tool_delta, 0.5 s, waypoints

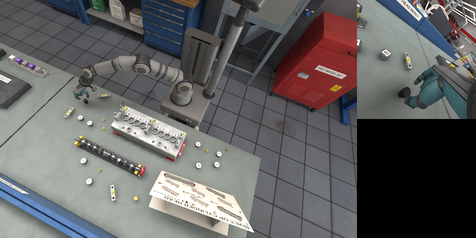R -512 933 633, 0 100 0, -93 0 -36, 22, tips 13 16 105, 13 63 105, 5 37 62. Base. Camera 990, 9 87 48, 99 -10 0

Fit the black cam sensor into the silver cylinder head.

R501500525500500500499t500500500i500499500m499500500 B500500500
